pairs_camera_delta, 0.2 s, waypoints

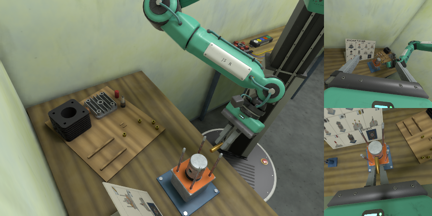R 184 107 687, -51 77 38, -58 -64 51, 12. L 510 63 337, -97 10 24, 2 -89 45, 110. Camera 754, 11 -68 -72

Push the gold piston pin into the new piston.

R: position x=-8 y=+33 z=+29 rotation rx=-0.1 ry=+0.6 rz=-0.1 grip=-4 | L: position x=-1 y=+0 z=+0 rotation rx=+0.0 ry=+0.0 rz=-0.1
